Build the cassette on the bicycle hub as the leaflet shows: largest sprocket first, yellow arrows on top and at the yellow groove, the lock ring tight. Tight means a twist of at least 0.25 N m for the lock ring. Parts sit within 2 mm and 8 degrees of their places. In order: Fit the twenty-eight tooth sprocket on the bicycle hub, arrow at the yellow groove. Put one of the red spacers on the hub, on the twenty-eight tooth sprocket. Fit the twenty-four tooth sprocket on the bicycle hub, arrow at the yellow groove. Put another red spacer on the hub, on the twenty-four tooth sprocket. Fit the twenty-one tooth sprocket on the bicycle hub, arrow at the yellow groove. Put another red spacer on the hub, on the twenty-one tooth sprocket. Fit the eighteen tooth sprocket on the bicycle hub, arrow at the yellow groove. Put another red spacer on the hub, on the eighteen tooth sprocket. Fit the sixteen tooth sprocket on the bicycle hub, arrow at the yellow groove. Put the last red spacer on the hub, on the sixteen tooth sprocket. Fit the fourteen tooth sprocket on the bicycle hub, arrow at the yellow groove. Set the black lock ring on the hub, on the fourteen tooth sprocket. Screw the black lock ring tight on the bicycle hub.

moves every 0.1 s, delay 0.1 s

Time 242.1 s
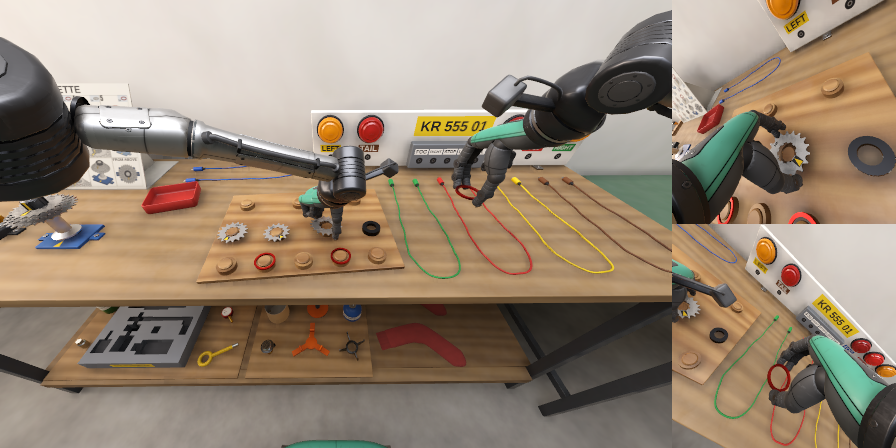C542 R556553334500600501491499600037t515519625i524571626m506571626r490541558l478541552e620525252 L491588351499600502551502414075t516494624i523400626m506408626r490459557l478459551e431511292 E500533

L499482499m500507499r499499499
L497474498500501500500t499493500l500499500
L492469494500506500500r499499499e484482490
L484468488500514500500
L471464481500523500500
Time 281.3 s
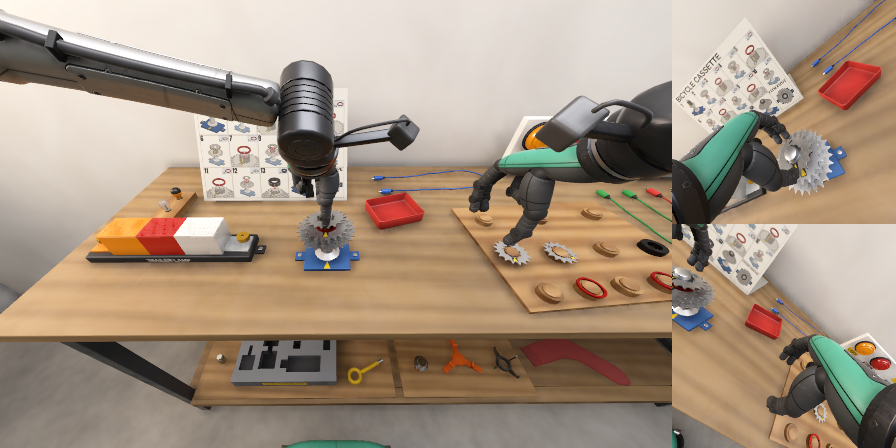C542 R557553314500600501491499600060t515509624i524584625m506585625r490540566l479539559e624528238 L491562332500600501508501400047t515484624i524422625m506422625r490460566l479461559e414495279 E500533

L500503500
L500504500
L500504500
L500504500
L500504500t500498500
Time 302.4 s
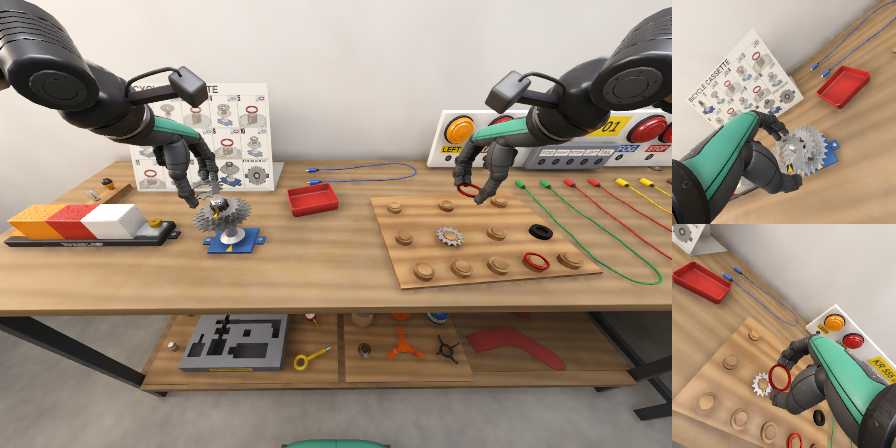C542 R556552334500600502491498600038t515519624i524572625m506572625r490542557l479541552e620525252 L436552334500600501508501400063t515493624i524416625m506415625r490458556l478458551e377512250 E500533

B513569501
B512565500
B512560500
B511553501
B509546501
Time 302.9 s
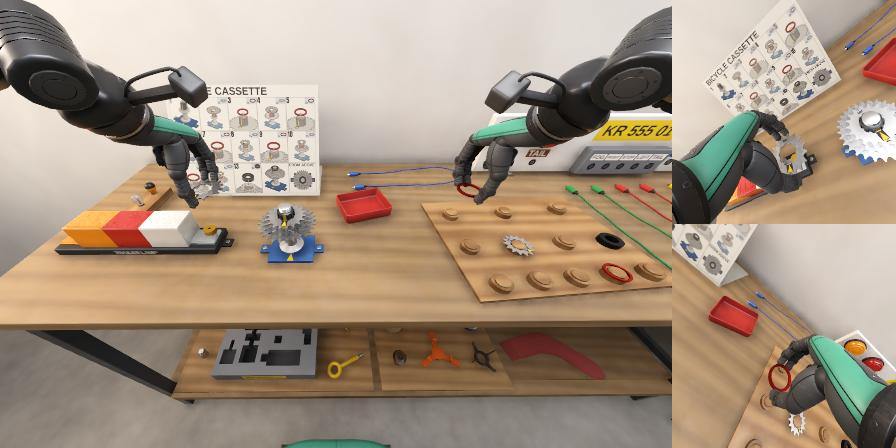C542 R557552334500600502491498600038t515519624i524572625m506572625r490542557l479541552e620525252 L436552334500600501508501400063t515493624i524416625m506415625r490458556l478458551e377512250 E500533

B507537501
B505527500
B503516500
B501507500
hold
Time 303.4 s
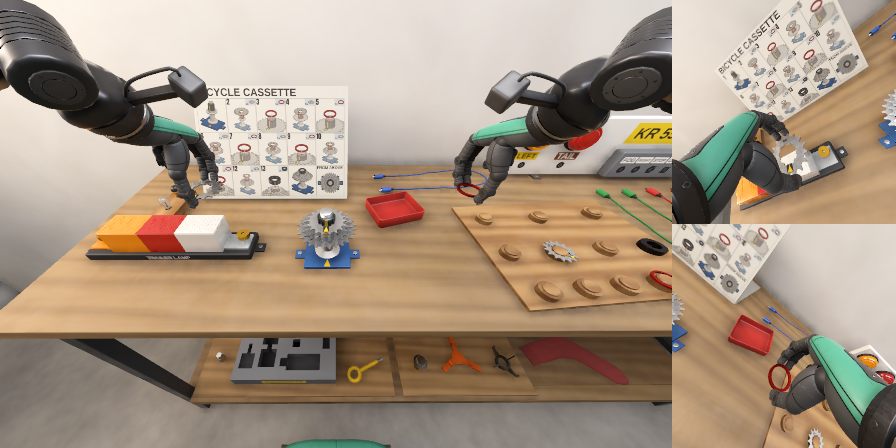C542 R557552334500600502491498600038t515519624i524572625m506572625r490542557l479541552e621525252 L436553334500600501508501400063t515493624i524416625m506415625r490458556l478458551e378513250 E500533

hold
hold
hold
R497499500
R488499500
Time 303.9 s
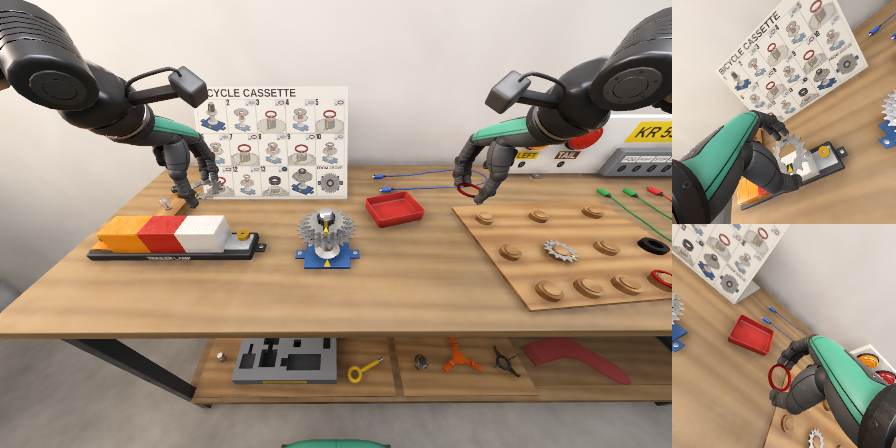C542 R556552334500600502491498600038t515519624i524572625m506572625r490542557l479541552e620525252 L436552334500600501508501400063t515493624i524416625m506415625r490458556l478458551e377513250 E500533

R477499499
R463499499500500499500
R453498500
R443497500500500499500
R437497499500500499500e466483542
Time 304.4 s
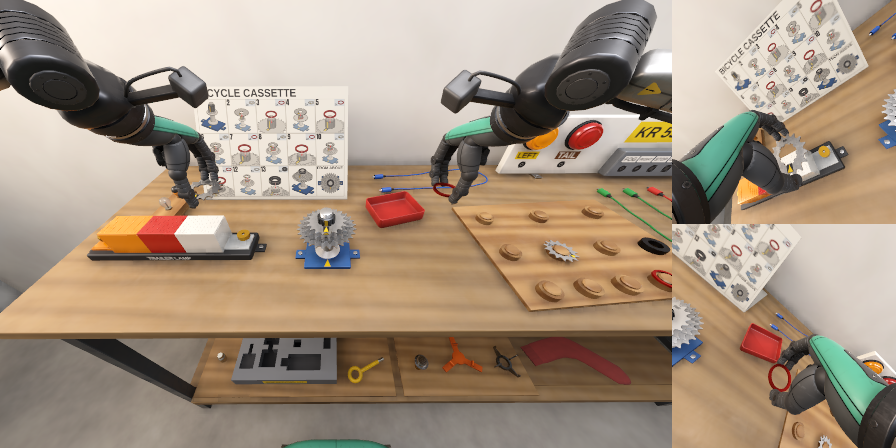C542 R543552334500600502491498600038t515519624i524572625m506572625r490542557l479541552e614522261 L436552334500600501508501400063t515493624i524416625m506415625r490458556l478458551e377512250 E500533

R434498499501500498500
R434499499
R436502497
R440505496500500499500
R448510496
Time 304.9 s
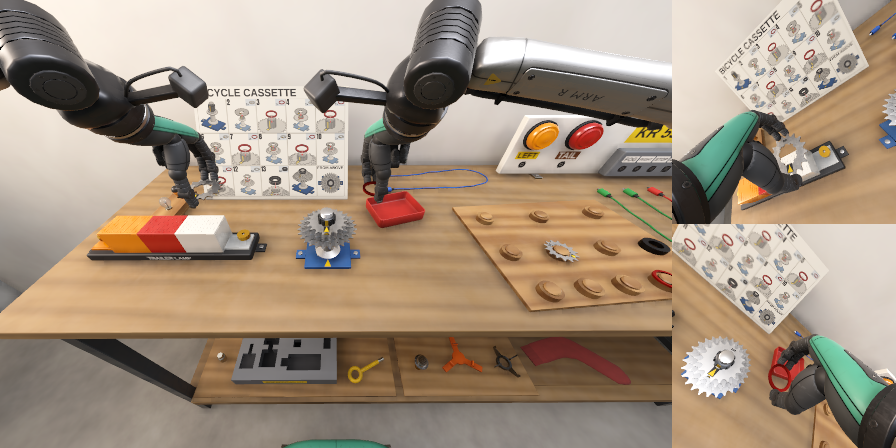C542 R510551333503600502491498600038t515519624i524572625m506572625r490542557l479541552e593515282 L436552334500600501508501400063t515493624i524416625m506415625r490458556l478458551e377512250 E500533

R459513497
R475516498
R490517499
R498511500
hold
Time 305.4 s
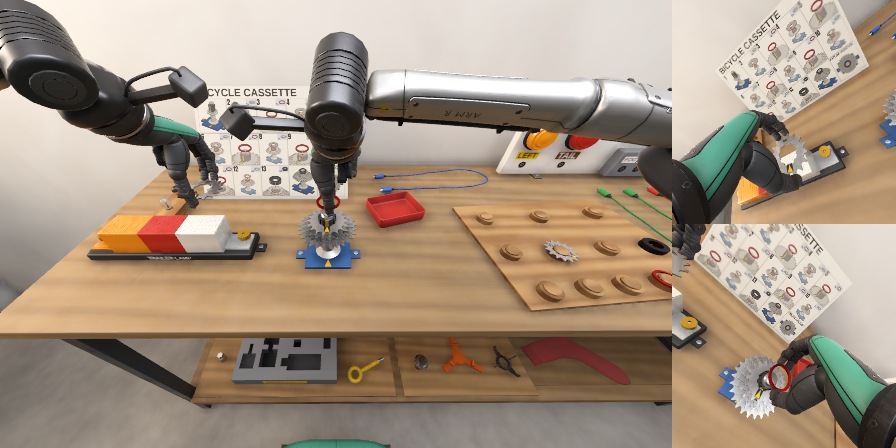C542 R492558332504600502491498600038t515519624i524572625m506572625r490542557l479541552e578515290 L436552334500600501508501400063t515493624i524416625m506415625r490458556l478458551e377512250 E500533

hold
hold
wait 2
R501500499
hold
R500502499
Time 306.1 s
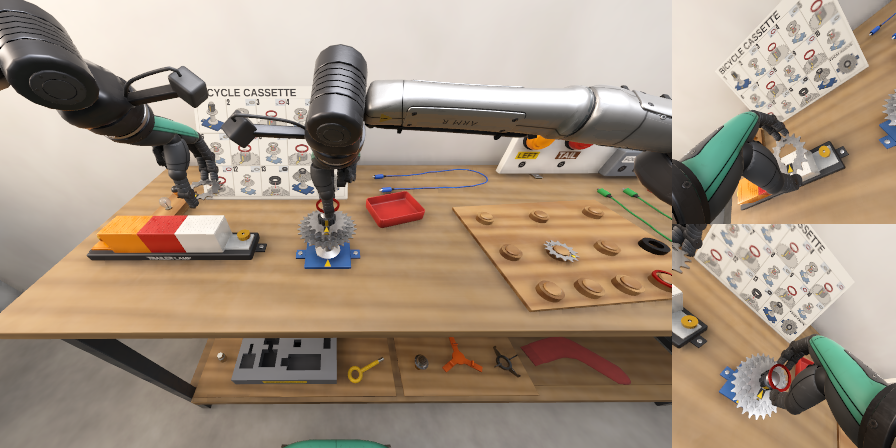C542 R492559332503600502491498600038t515519624i524572625m506572625r490542557l479541552e578516290 L436552334500600501508501400063t515493624i524416625m506415625r490458556l478458551e377512250 E500533

R498505499
R497508499
R498509499
R500509499
R500507499
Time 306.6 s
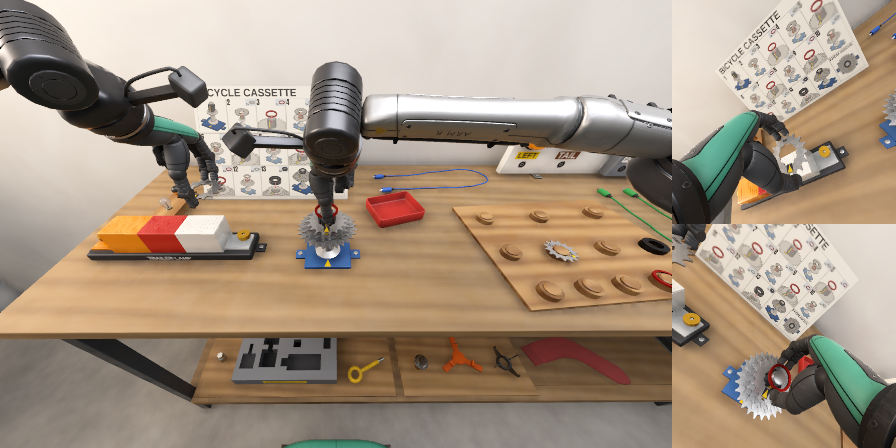C542 R492563332503600502491498600038t515519624i524572625m506572625r490542557l479541552e578517290 L436552334500600501508501400063t515493624i524416625m506415625r490458556l478458551e377512250 E500533

R500504500
R500502501
hold
R501501500
R501501499
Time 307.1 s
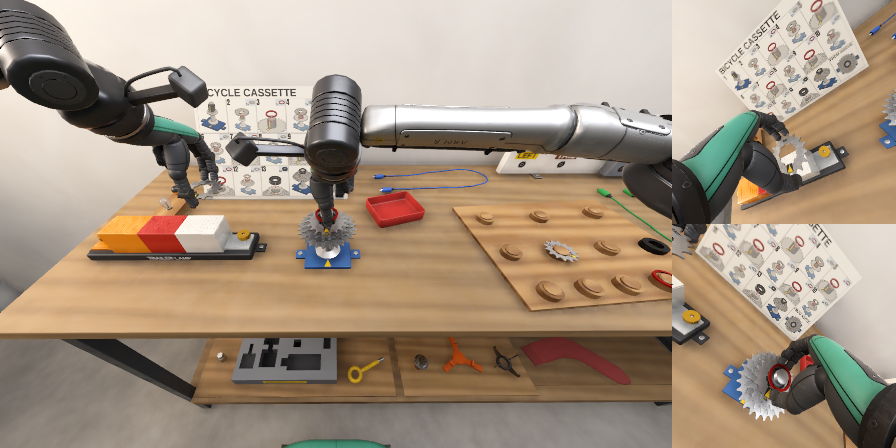C542 R492564332503600502491498600038t515519624i524572625m506572625r490542557l479541552e578518291 L436552334500600501508501400063t515493624i524416625m506415625r490458556l478458551e377512250 E500533

R500501500
R500501500
hold
R501501499
R500501500
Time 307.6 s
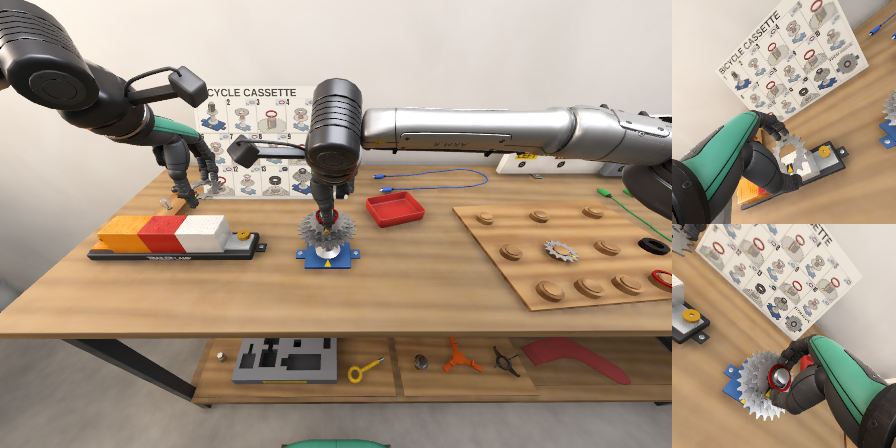C542 R492565332503600502491498600038t515519624i524572625m506572625r490542557l479541552e578518291 L436552334500600501508501400063t515493624i524416625m506415625r490458556l478458551e377512250 E500533

hold
R500501500
R501501499
R500502499
hold
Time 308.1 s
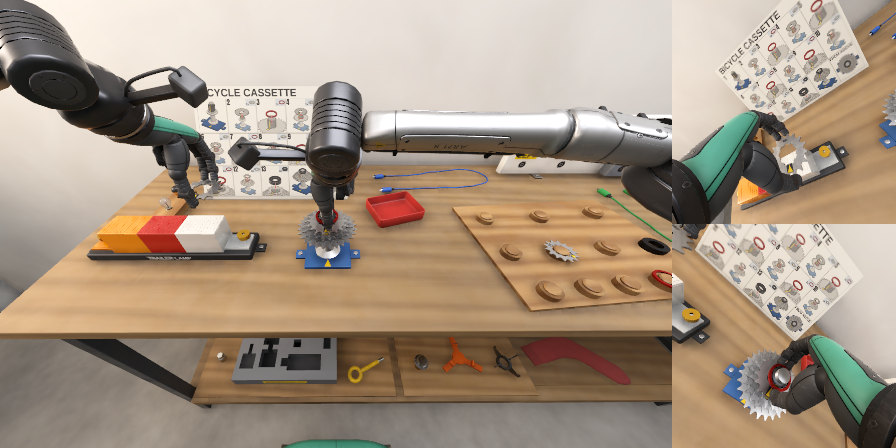C542 R492566332503600502491498600038t515519624i524573625m506572625r490542557l479541552e578518291 L436552334500600501508501400063t515493624i524416625m506415625r490458556l478458551e377512250 E500533

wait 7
Rt500503500i500499500m500498499
Rt500501500i500499500m500499500
Rt500499500i500501500m500501500
Rt500498500i500502500m500502500
Rt500498500i500503500m500503500
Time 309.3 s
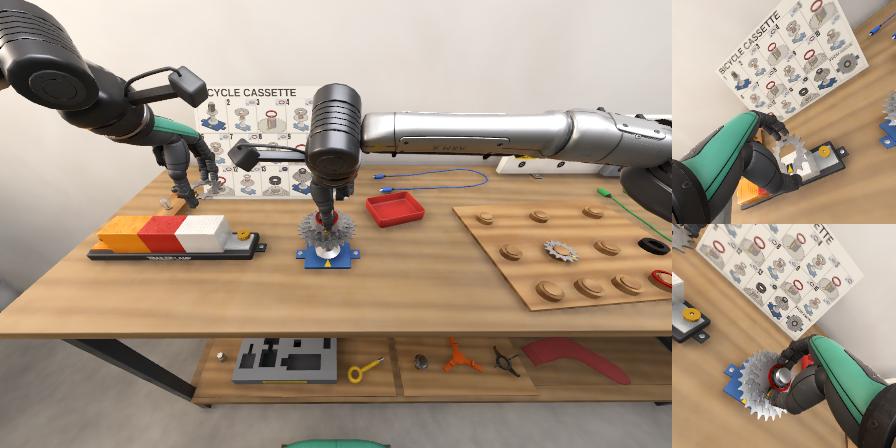C542 R492566332503600502491498600040t515518624i524573625m506573626r490542557l479541552e578518291 L436552334500600501508501400063t515493624i524416625m506415625r490458556l478458551e377512250 E500533

Rt500497500i500503500m500503500
Rt500492500i500508500m500509500r500499502l500499502
Rt500492500i500508500m500509500r500499504l501498503
Rt500494500l500499505
Rl500499504
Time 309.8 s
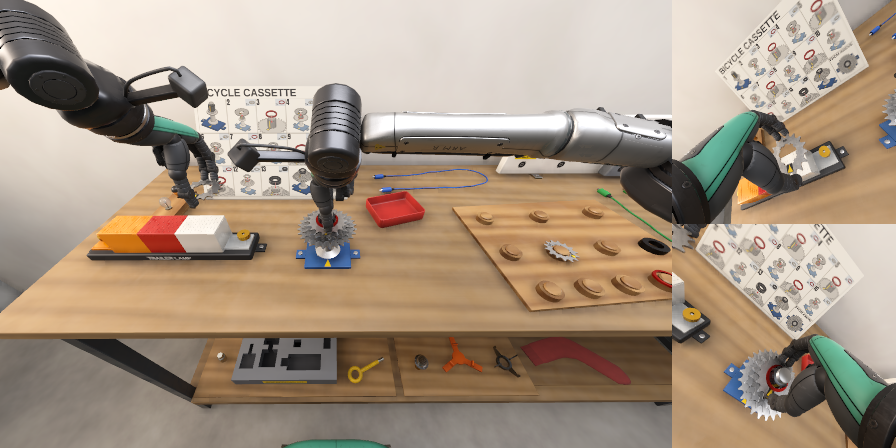C542 R492566332503600502491498600055t515511624i524581625m506582626r490541559l479540554e578518291 L436552334500600501508501400063t515493624i524416625m506415625r490458556l478458551e377512250 E500533

Ri500501500r500500502l500500504
Rr500500502l500500502
Rr500500502l501500502
Rr500500502
Rr500500502
Rr500500502
hold
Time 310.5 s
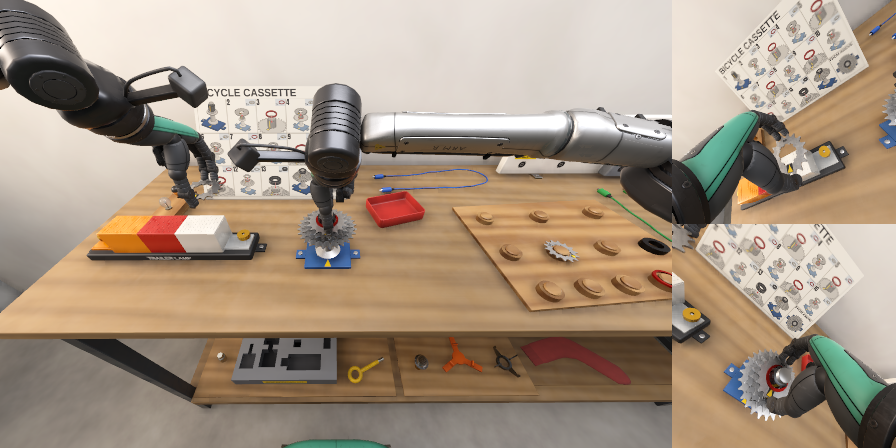C542 R492566332503600502491498600060t515509624i524584625m507584625r490541565l479539560e578518291 L436552334500600501508501400063t515493624i524416625m506415625r490458556l478458551e377512250 E500533

Rr500499501
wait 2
R500491500
R501482499
R504470497
R510465493
R525473482e524487486
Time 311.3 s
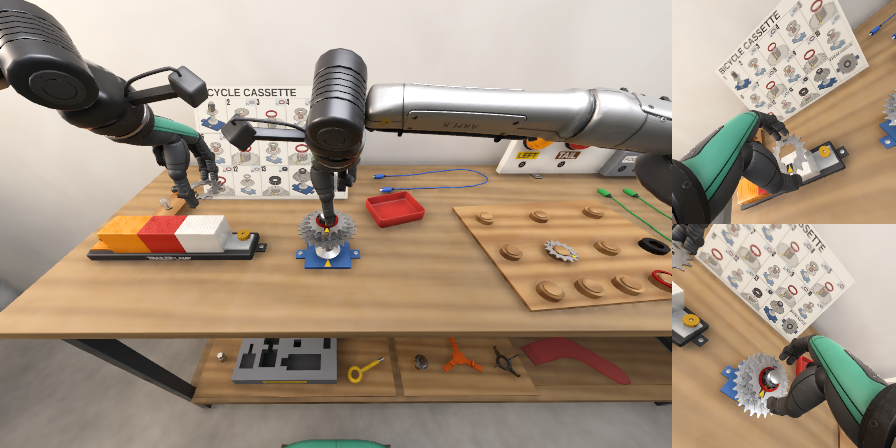C542 R493558331503600502491498600060t515509624i524584625m507584625r490540566l479539560e578516290 L436552334500600501508501400063t515493624i524416625m506415625r490458556l478458551e377512250 E500533

R540485472 L503499499
R553494468499500501500 L514499499500499500500i498506500m501504500r500499500
R558498471 L527499499
R562500479499500501500 L542498500499498501500
R564501486 L552498499499497500500
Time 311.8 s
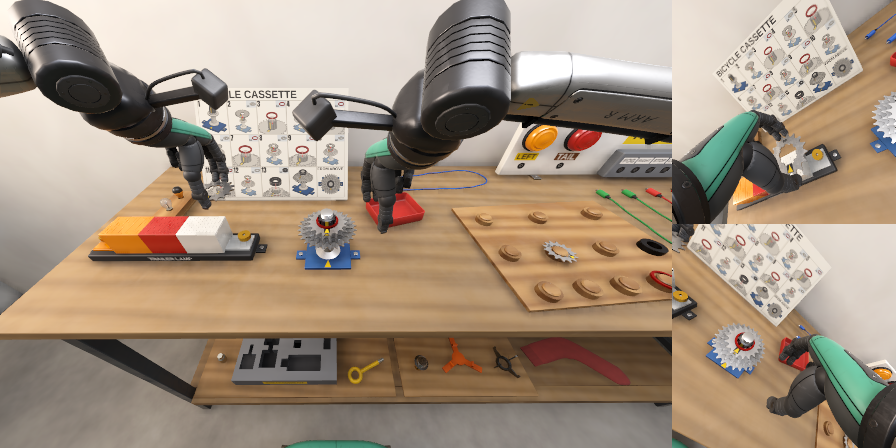C542 R516552319502600502491498600060t515509624i524584625m507584625r490540566l479539560e598515278 L443553335500600501509501400063t515493624i523416625m507415626r490457556l478458551e379510253 E500533

R565501490499500501500 L561498499499496500500e540471536
R563500491 L567499498499496500500e548471537
R556500491 L569501497499495500500e554474536
R548499493499500501500 L567503497499496499500e555482533
R538500495 L557509497499497499500e550489527
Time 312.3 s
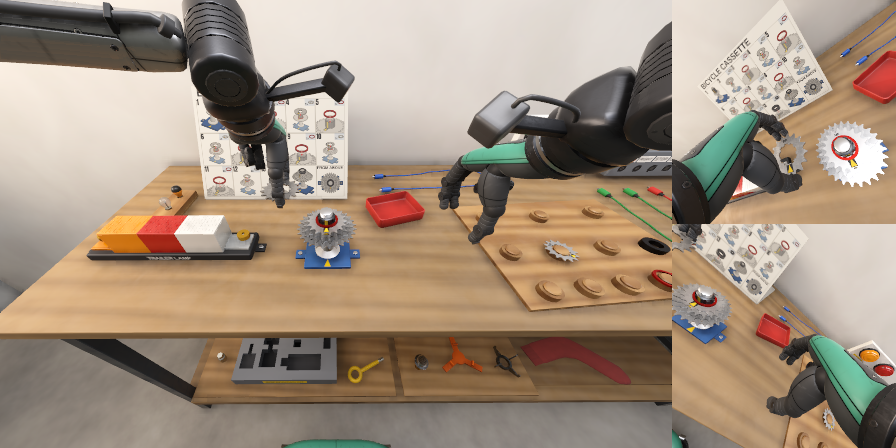C542 R546552314501600502491498600060t515509624i524584625m507584625r490540566l479539560e620524250 L475552334500600498517499401063t515493624i523416625m507415626r490457556l478458551e399497271 E500533

R528500496 L545513497e541495520
R515500498 L527517497500499500500
L512518499
L502512500
hold
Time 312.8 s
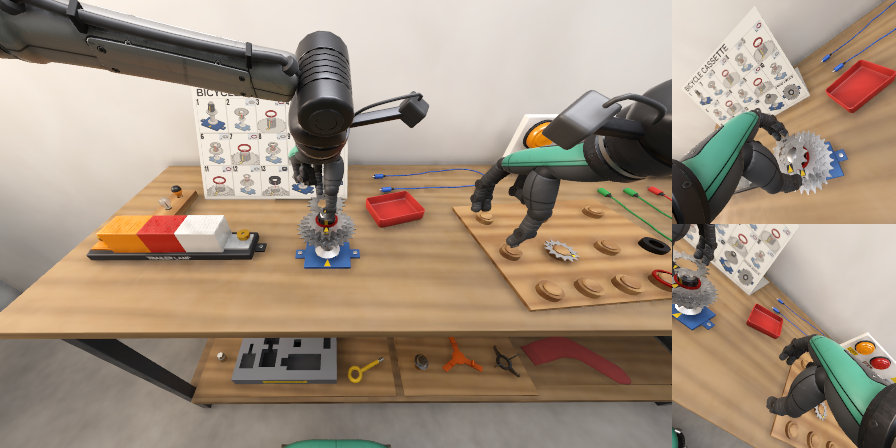C542 R556552312500600501491499600060t515509624i524584625m507584625r490540566l479539560e624528237 L492559333500600498519498402063t515493624i523416625m507415626r490457556l478458551e417494280 E500533

hold
hold
hold
hold
hold
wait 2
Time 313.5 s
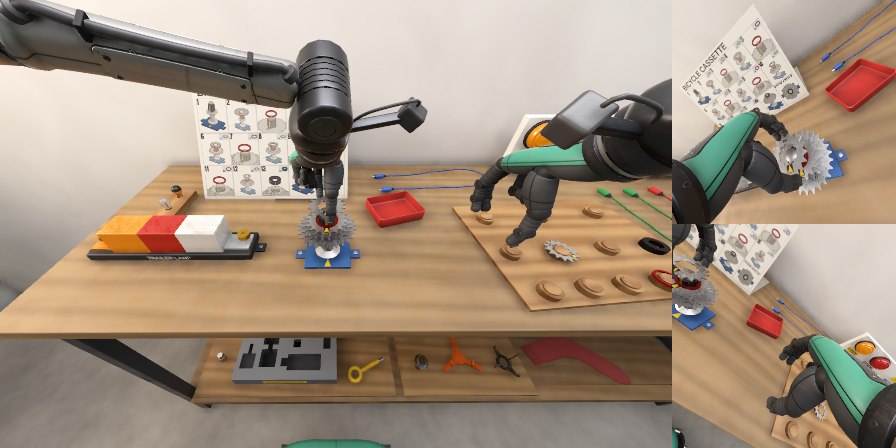C542 R556552312500600501491499600060t515509624i524584625m506584625r490540566l479539560e624528237 L492560333500600498519498402063t515493624i523416625m507415626r490457556l478458551e417495281 E500533

L501499500
hold
L501500500
Lt500490500i501506500m499504499
hold
L500500499
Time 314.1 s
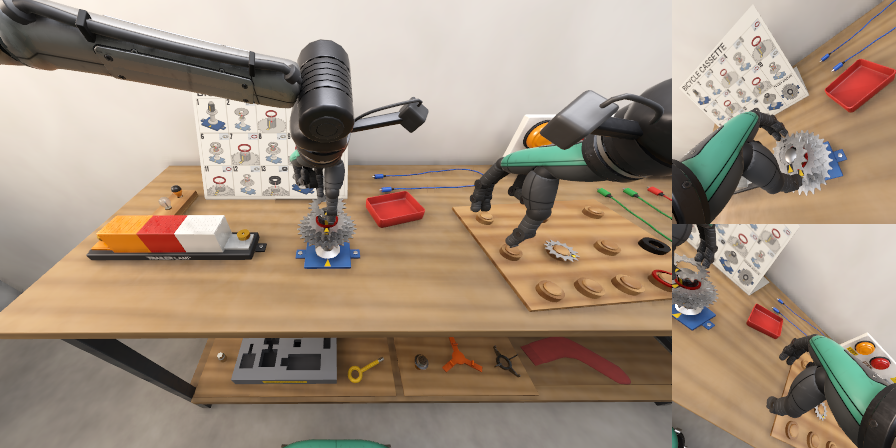C542 R556552312500600501491499600060t515509624i524584625m507584625r490540566l479539560e624528237 L493560333500600498519498402063t515493624i523416625m507415626r490457556l478458551e418495281 E500533

L500502499502500499500
L499505499504501499500
L499508500
L499509500501500500500
L500508500
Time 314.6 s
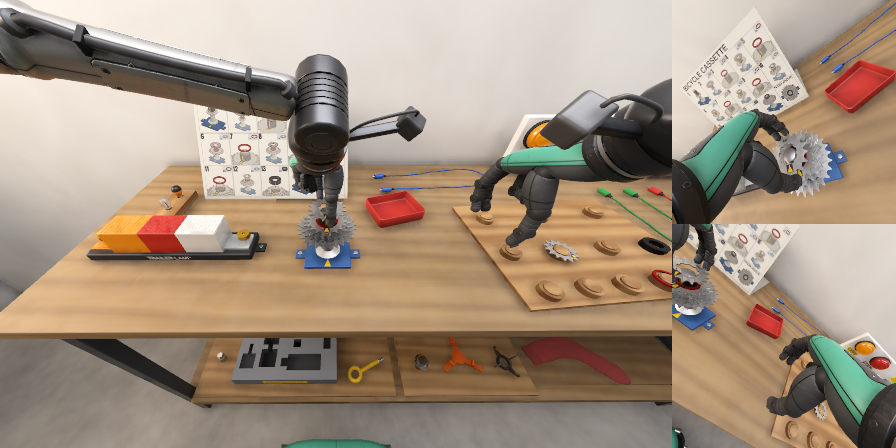C542 R556552312500600501491499600060t515509624i524584625m506584625r490540566l479539560e624528238 L492562333501600501518501402063t515493624i524416626m506415625r490457556l478458551e417495281 E500533

L500507500
L501505500
L501504500
L500502500500499500500
L499501501500498500500
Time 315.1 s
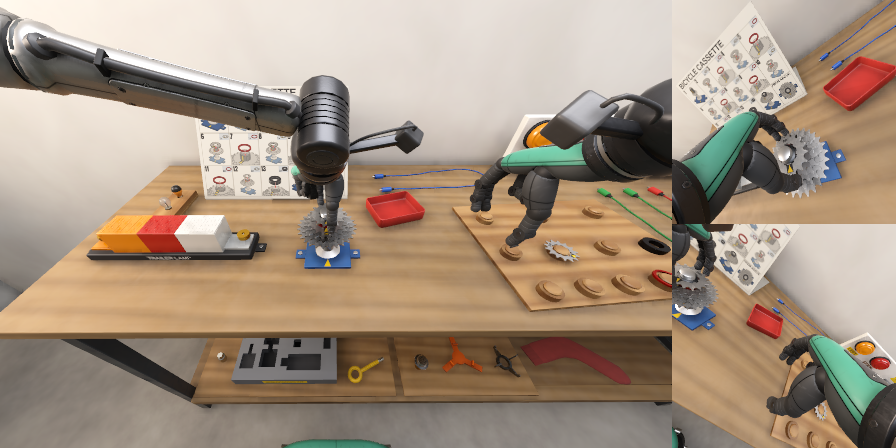C542 R556552312500600501491499600060t515509624i524584625m507584625r490540566l479539560e624528237 L493565333500600501519501402063t515493624i524416626m506415625r490457556l478458551e418497282 E500533

L499501500500500500500
L499500500500502500500
L499500499500503500500
L499500499500501500500
L500500499500498500500
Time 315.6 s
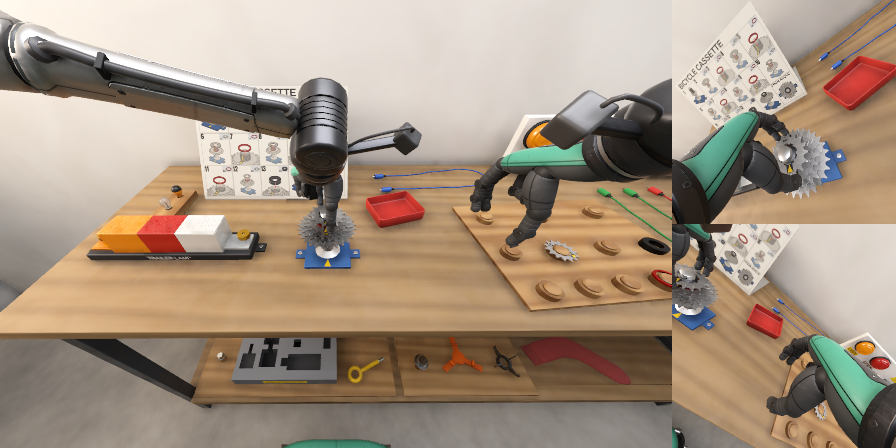C542 R556552312500600501491499600060t515509624i524584625m507584625r490540566l479539560e624528238 L492565333500600501518501402063t515493624i525416626m506415625r490457556l478458551e417497282 E500533

L500500498500497500500
L501500499500499500500
L501499499500501500500
L501500500
Lt502491500i498506500m501504500
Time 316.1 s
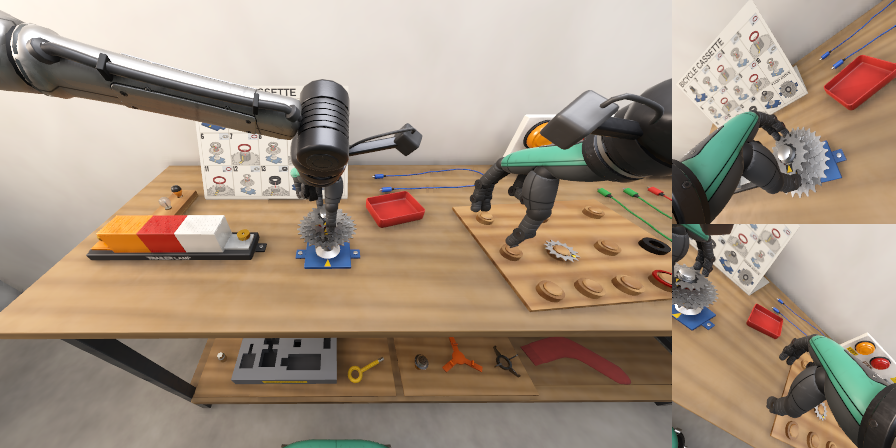C542 R556552312500600501491499600060t515509624i524584625m507584625r490540566l479539560e624528237 L492566333500600501519501402063t514493624i525416626m506415625r490457556l478458551e417497282 E500533

hold
L500500500
L500501500
L500502500
hold
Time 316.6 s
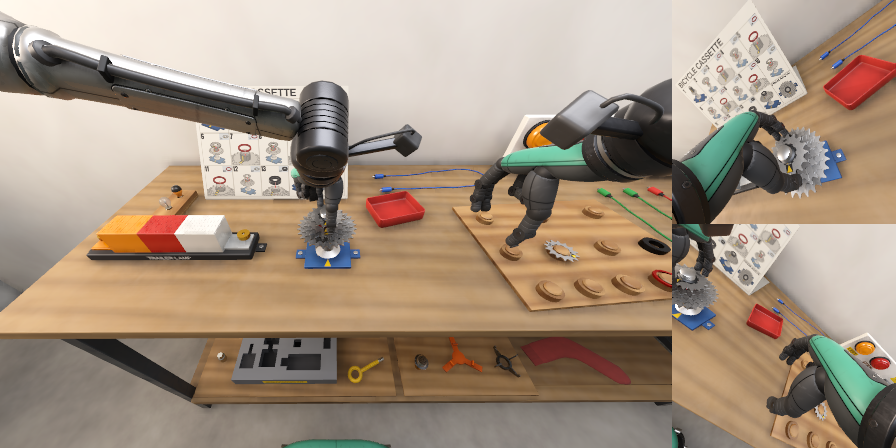C542 R556552312500600501491499600060t515509624i524584625m507584625r490540566l479539560e624528237 L492566333500600501519501402063t515493625i523415626m506415625r490457556l478458551e417497282 E500533

hold
hold
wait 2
L500500500
L500501500
hold
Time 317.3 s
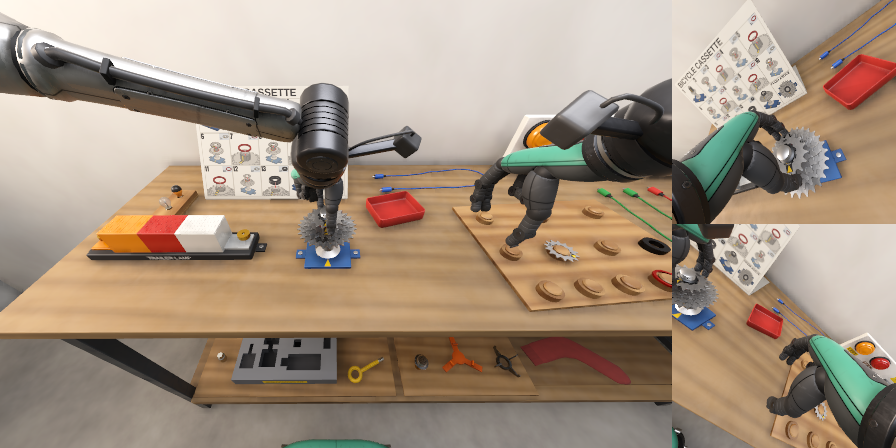C542 R556552312500600501491499600060t515509624i524584625m507584625r490540566l479539560e624528237 L492566333500600501519501402063t515493625i523415626m506415625r490457556l478458551e417497282 E500533

hold
hold
Lt500495500i500503500m500502500
Lt500499500i500500501m500501500
Lt500501500i500499500m500499500
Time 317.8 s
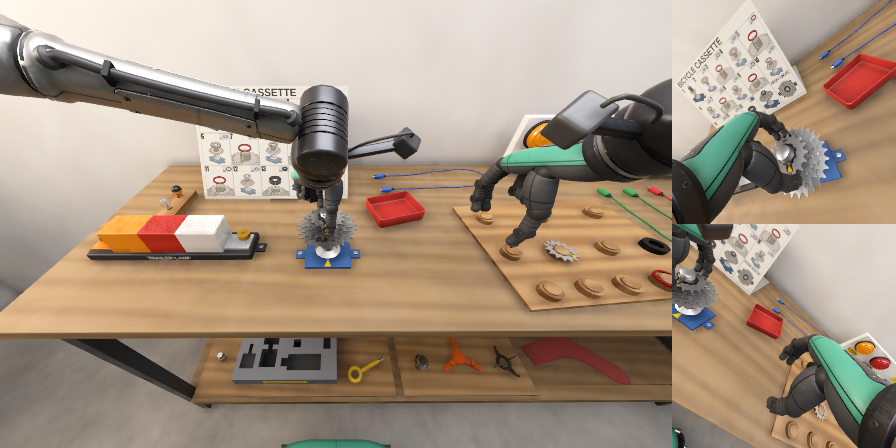C542 R556552312500600501491499600060t515509624i524584625m507584625r490540566l479539560e624528238 L492567333500600501519501402064t515494624i523415626m506415625r490457556l478458551e417497282 E500533

Lt500502500i500498500m500498500
Lt500502500i500498499m500497500
Lt500503500i500497500m500497500
Lt500508500i500491500m500491500r500502503l500501503
Li500490500m500491500r500503504
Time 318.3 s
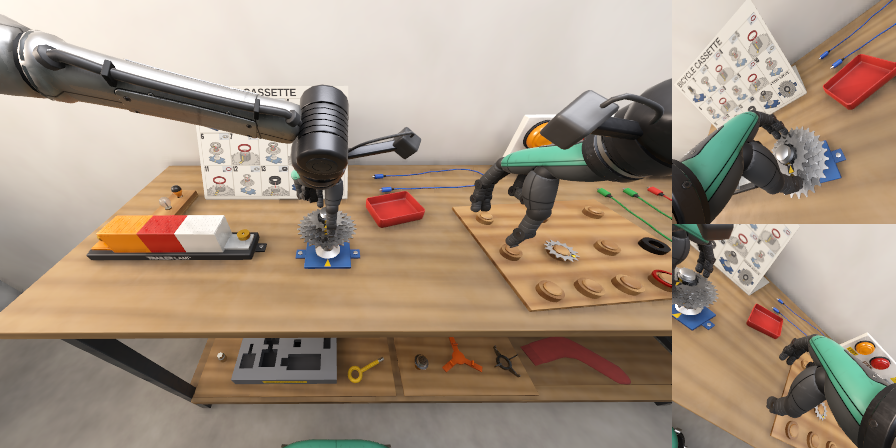C542 R556552312500600501491499600060t515509624i524584625m507584625r490540566l479539560e624528237 L492567333500600501519501402071t515497624i523412626m506411626r490457556l478458551e417497282 E500533

Lr500501505l501502506
Lt500502500r500501503l500501504
Lr500500502l500500503
Lr500500502l500500502
Lr500500502
Lr500500502
Lr500500502l500500501
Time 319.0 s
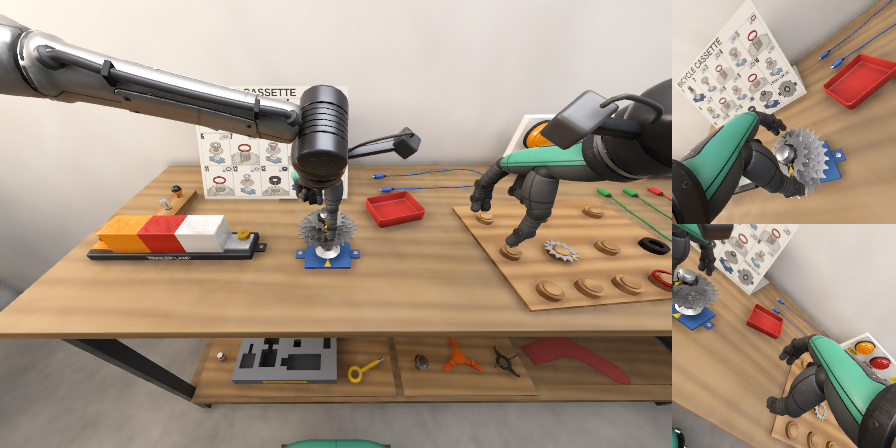C542 R556552312500600501491499600060t515509624i524584625m507584625r490540566l479539560e624528237 L492567333500600501519501402086t515504624i523403626m506403626r490459563l478460558e417497282 E500533

Lr500500502
Lr500500502
Ll501500501
hold
L500495499t500496500i500504500m500504500l501501501e500495497
L500486499t500490501i500504501r500500499l500501500e500492495
L498474497t500499500i500501500m500501500r500500501e495490492
L492465493t500496500i500501500m500502500r499500500e489489488
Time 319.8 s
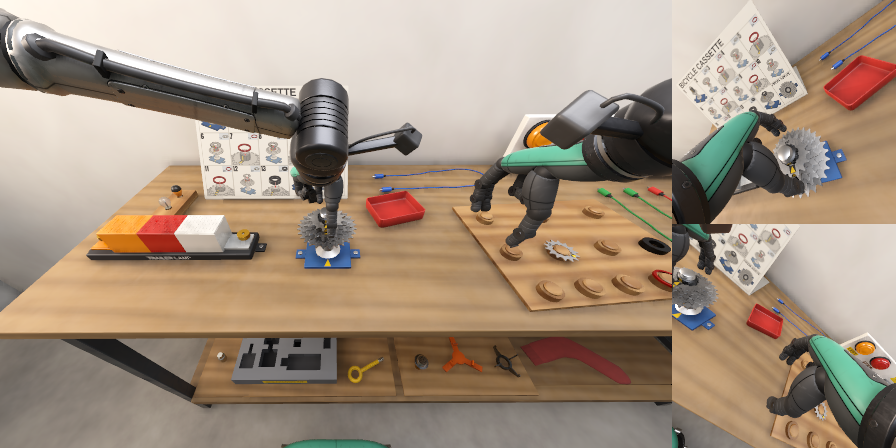C542 R556552312500600501491499600060t515509624i524584625m507584625r490540566l479539560e624528237 L492564333500600501519501402080t515500625i523406626m506406626r490460566l479461560e417496281 E500533

L479468483t501485500i500508500m500509499r500500498l500499498e477490481
L463481470500499500500t500501500i500501500m500501500r500501500l501500500e462496474
L449493465500498500500r500500501l500500501e450504467
L440498469500497500500i500496499e445512462
L435500477499497501500t500504499e443522458
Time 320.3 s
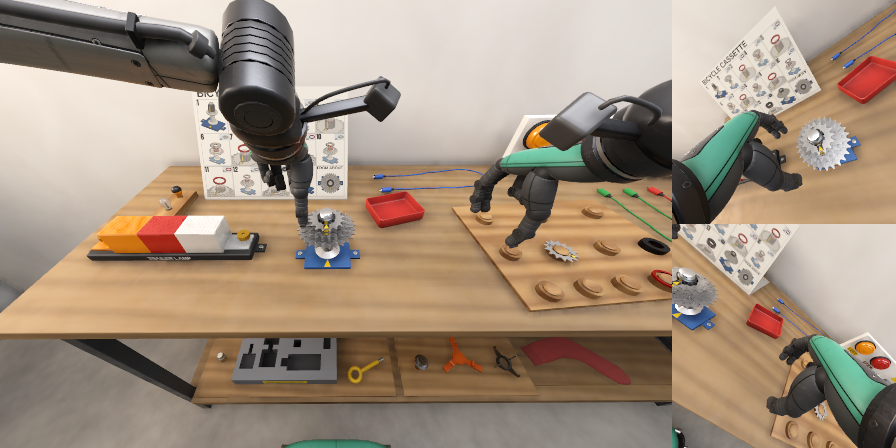C542 R556552313500600501491499600060t515509624i524584625m507584625r490540566l479539560e624528237 L479553323501600502520502402072t515496625i524408626m506409625r490460566l479461559e403493270 E500533

L433500484499497501500e446531455
L436500489e453537455
L442499491500498501500
L451500493500498501500
L463500494499498501500
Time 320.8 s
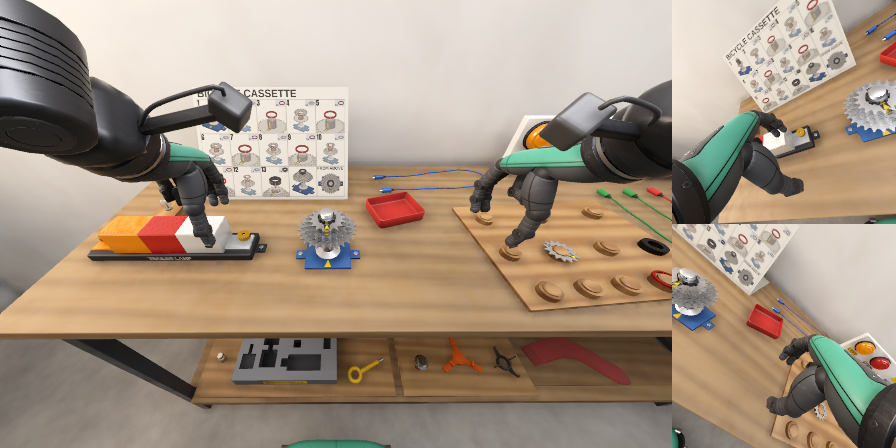C542 R556552313500600501491499600060t515509624i524584625m507584625r490540566l479539560e625528237 L447553314501600502524502403078t515500624i523407625m506407626r490460566l478461560e377509248 E500533

L476500497
L489500499
hold
hold
hold
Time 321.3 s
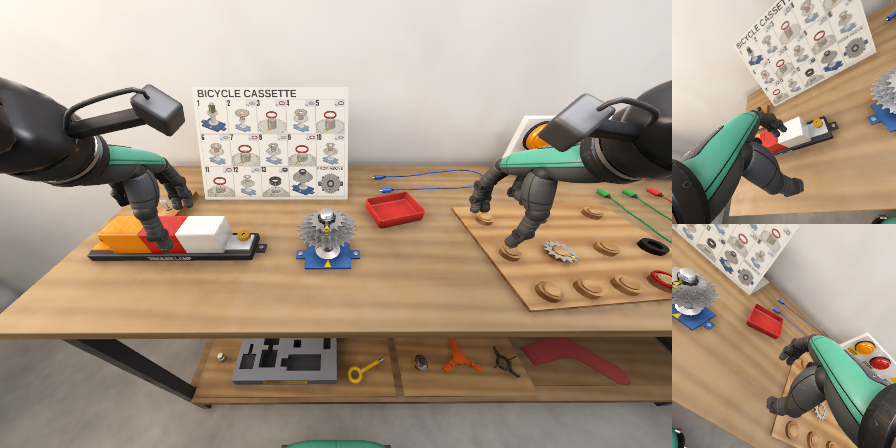C542 R556552313500600501491499600060t515509624i524584625m507584625r490540566l479539560e624528237 L436553312500600501526501403078t515500624i523407625m506407626r490460566l478461560e372518240 E500533

B500498500
B499495500
B499489500
B498483500
B498477500
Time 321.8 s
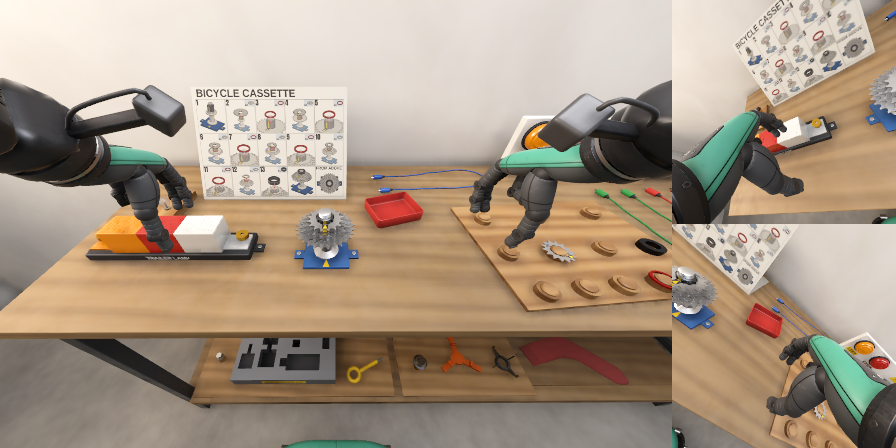C542 R556552313500600501491499600060t515509624i524584625m507584625r490540566l479539560e625528237 L436553312500600501526501403078t515500624i523407625m506407626r490460566l478461560e373518240 E500533

B497471500
B497466500
B496461500
B495457500
B494453500
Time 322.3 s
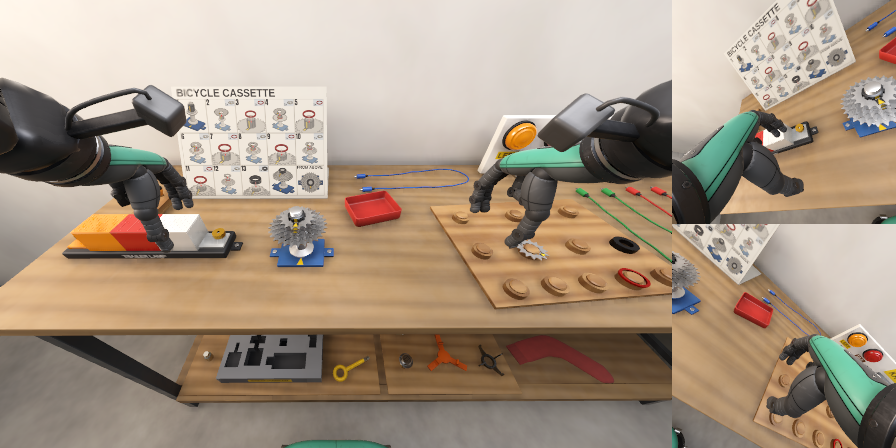C542 R556552313500600501491499600060t515509624i524584625m507584625r490540566l479539560e625528238 L436553312500600501526501403078t515500624i523407625m506407626r490460566l478461560e373518240 E500533

B494449500
B494445500
B494442500
B494440500
B494439500
